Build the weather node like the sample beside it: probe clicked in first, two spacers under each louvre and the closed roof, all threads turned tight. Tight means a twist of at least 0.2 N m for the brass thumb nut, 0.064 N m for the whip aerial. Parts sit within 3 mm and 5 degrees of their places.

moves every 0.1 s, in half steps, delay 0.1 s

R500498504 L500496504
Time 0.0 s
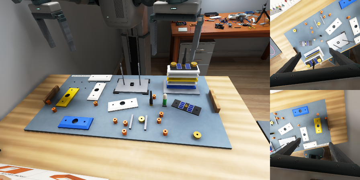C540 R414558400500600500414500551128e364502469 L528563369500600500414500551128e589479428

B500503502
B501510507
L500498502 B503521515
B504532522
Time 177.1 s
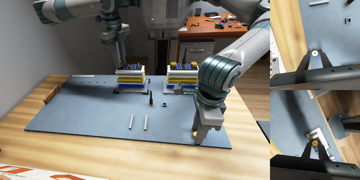C540 R475586401500600500577500564025e398526436 L544618320500600500516500599040e608538376

R503498503500652500500
R503498503500652500500
R503498503500652500500
R503498503500652500500
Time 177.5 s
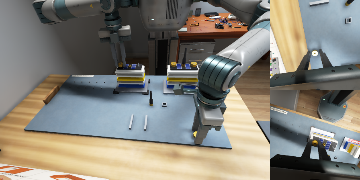C540 R475586401500600500599500487025e398525436 L544617320500600500516500599040e608538375

R503498503500652500500
R503498503500652500500e500496500
R503498503500652500500
R503498503500652500500
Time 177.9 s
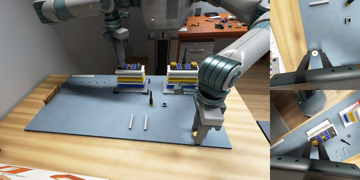C540 R475586401500600500558500419025e398525436 L544617320500600500516500599040e608538375

R503498503500652500500
R503500503500652500500
R503500503500652500500e501496497
R503500503500652500500
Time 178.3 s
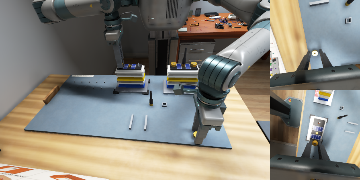C540 R475586401500600500480500402025e398525436 L544618320500600500516500599040e608538376

R503498503500652500500
R503498503500652500500
R503498503500652500500
R503498503500652500500e502494499
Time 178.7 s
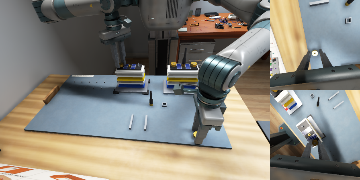C540 R475586401500600500414500448025e398524436 L544617320500600500516500599040e608538376

R503498503500652500500
R503498503500652500500
R503498501500648500500
R503498501500612500500
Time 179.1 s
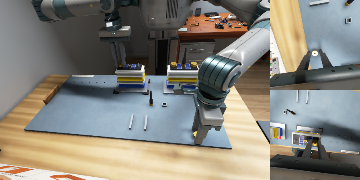C540 R475586401500600500402500517024e398523436 L544617320500600500516500599040e608538376

hold
R503498501500530500500
hold
hold
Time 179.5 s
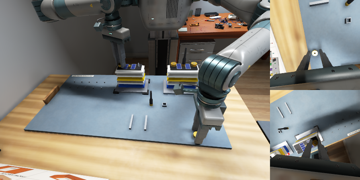C540 R475586401500600500427500568025e398523436 L544617320500600500516500599040e608538376

hold
R503498501500536500500
R503498501500562500500
R503498501500564500500e498494501
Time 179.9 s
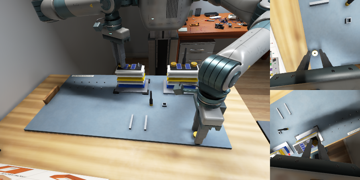C540 R475586401500600500429500571025e398523436 L544617320500600500516500599040e608538376

hold
hold
hold
hold
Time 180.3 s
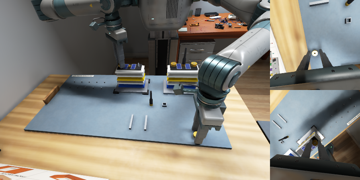C540 R475586401500600500451500587025e398522436 L544617320500600500516500599040e608538376

hold
R503498501500502500512 L503498501500500500475
hold
hold
hold
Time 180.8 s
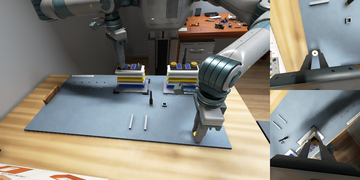C540 R475586401500600501452500588037e398522436 L544617320500600500516500599025e608538376

R501484504 L501492504
R501458504 L501482504501500502500
R482442503498492501500 L500464504501498502500
R445446502498480501500 L498442507501496502500
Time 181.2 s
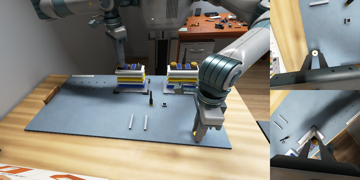C540 R475583401500600501452500588037e398521436 L544616320500600500516500599023e608538376

R406472502500468500500 L485430527500480500500
R379504503500460500500 L464428561500456500500e508462499
R369528504500456500500 L444432593500432500500
R370540504500456500500 L435438614502416499500
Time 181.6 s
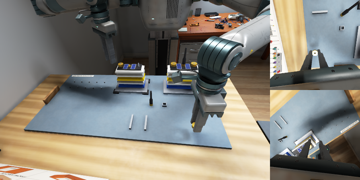C540 R461579401501600500438500579037e392519446 L541606324500600500503500600023e610533375

R386538504501462502500 L431440620503410501500
R411532503499470503500 L432440621503408501500
R441520502499480503500 L432440621503408501500e471472496
R468510502 L432440621503408501500e462468496
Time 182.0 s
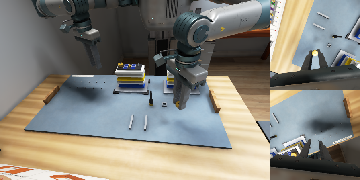C540 R443585402501600500424500565037e384523460 L530597343500600499456500590023e610528375

L429438620503406501500
R499498503500498500500 L428440623503406501500
L429438620502406499500
R503498501 L430440622502408499500
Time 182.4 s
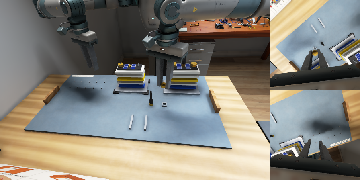C540 R441586402500600500422500562037e383524464 L520589359499600500422500562023e605523375

L430440622502408499500e429458504
L430440622501408502500
L431452620501408502500
L433470614503412501500
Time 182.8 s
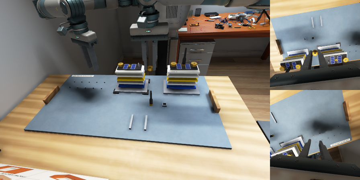C540 R440587402501600500422500562037e383524464 L507578380500600500401500511023e594517375

L443490600503422501500
L456506580502438499500
L472512554500458500500
L486510531
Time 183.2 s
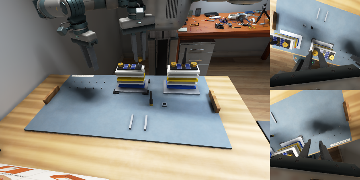C540 R440587402501600500422500562037e383524463 L498577395500600500404500470023e582513377

L496506512501490502500
hold
hold
hold
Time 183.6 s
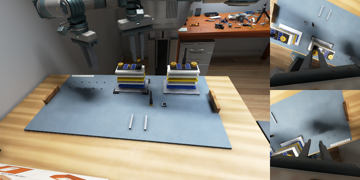C540 R441587401501600500422500562037e383524463 L497578397500600500407500464023e580514377

hold
hold
L503498503
L505498502
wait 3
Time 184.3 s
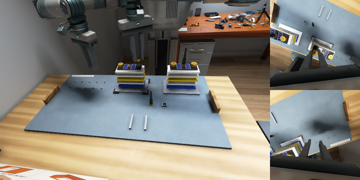C540 R441587402501600500422500562037e383524463 L497578397500600500407500464023e580514377

L503502503
L501508504497500499500
L501512504
L501514504
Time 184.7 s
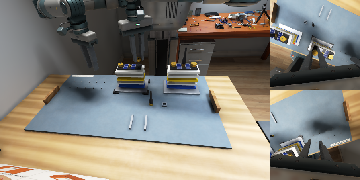C540 R441587401501600500422500562037e383524463 L497579398500600500407500464023e580514377

L503514501500500500500
L503514501
L503510501
hold
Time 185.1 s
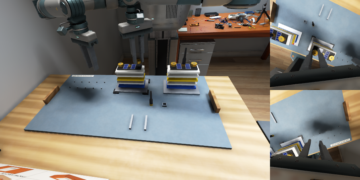C540 R441587402501600500422500562037e383524463 L497582398500600500407500464023e579515377

hold
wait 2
L503504501
L503510501
L503514501
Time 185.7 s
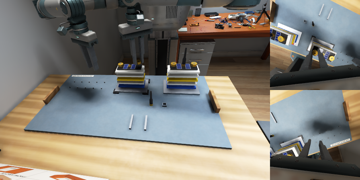C540 R441587401501600500422500562037e383524463 L497582398500600500407500464023e579516377

L503516503
hold
hold
hold
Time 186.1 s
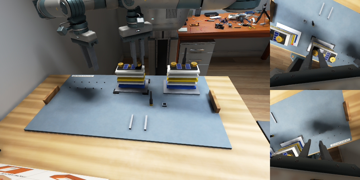C540 R441587402501600500422500562037e383524463 L497585398500600500407500464023e579518377

L503500501500546500500
L503500501500592500500
L503500501500630500500e500504500
Re500496496 L503500501500646500500
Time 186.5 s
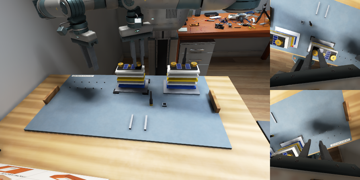C540 R441587402501600500422500562037e383524463 L497585398500600500402500481023e579518377

L503500501500652500500
L503500501500654500500
L503500501500652500500
L503500501499652498500
